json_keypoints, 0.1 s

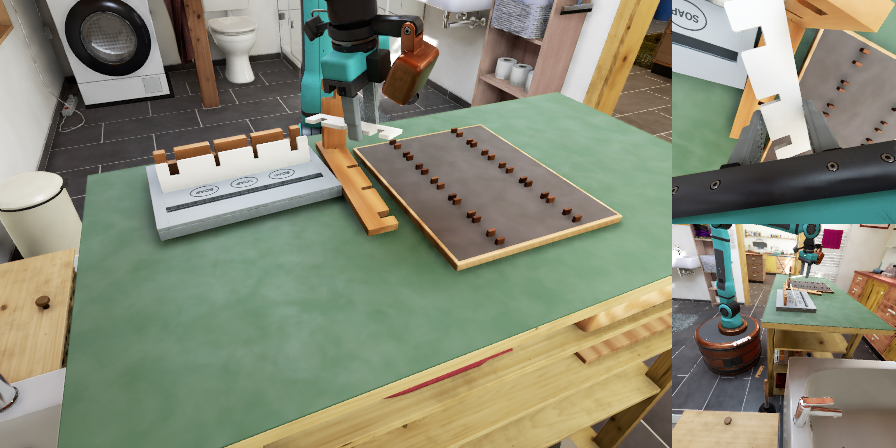R 649 123 973, -7 13 -99, -86 50 12, 41. Base. Camera 1261 112 1253, -79 -4 -62, -5 100 0
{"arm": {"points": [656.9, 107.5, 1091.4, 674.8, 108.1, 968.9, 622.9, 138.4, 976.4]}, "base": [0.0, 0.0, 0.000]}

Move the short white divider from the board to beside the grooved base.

{"arm": {"points": [659.8, 61.0, 1090.2, 666.5, 63.8, 967.7, 630.0, 97.7, 977.0]}, "base": [0.0, 0.1, 0.000]}
